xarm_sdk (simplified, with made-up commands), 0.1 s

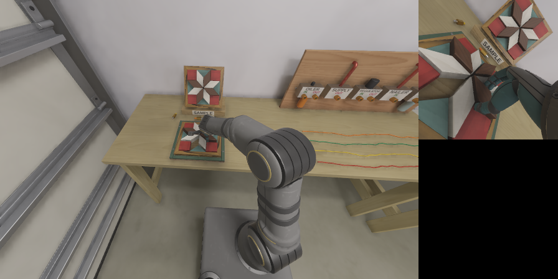R 505 198 911, 2 0 -100, 100 1 2, 43, tips 12 10 104, 18 66 106, 4 65 106. Base. Camera 17 163 1459, 65 3 -76, 5 -100 0
arm.set_servo_cartesian([504.6, 197.6, 910.6, 179.0, 0.2, 90.4])
arm.set_gripper_position(449)
arm.move_thumb(12.1, 10.3, 104.4)
arm.move_index(18.1, 65.6, 105.8)
arm.move_middle(3.7, 65.3, 105.8)
base.move(0.0, 0.0, 0.0)

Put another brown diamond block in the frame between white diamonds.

arm.set_servo_cartesian([503.6, 191.9, 925.5, 179.5, 0.3, 91.2])
arm.set_gripper_position(510)
arm.move_thumb(12.2, 8.0, 104.4)
arm.move_index(18.1, 69.9, 105.8)
arm.move_middle(3.7, 71.1, 105.7)
base.move(0.1, 0.0, 0.0)
